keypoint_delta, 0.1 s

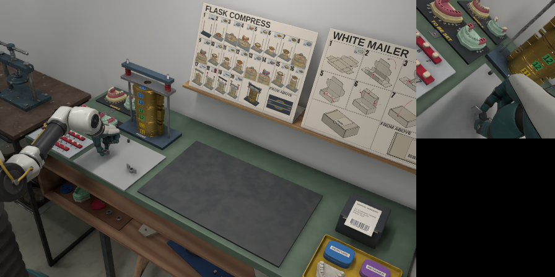R -319 898 1128, 0 100 0, 31 0 95, 6, tips 15 32 125, 16 60 125, 7 45 63, -10 42 56, -22 42 51. Base. Camera 934, 3 59 80, 100 -5 0

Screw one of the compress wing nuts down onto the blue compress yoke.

R506449524503501505496500495t500507498i501492498m500500500r499501500l500500500 B500500500
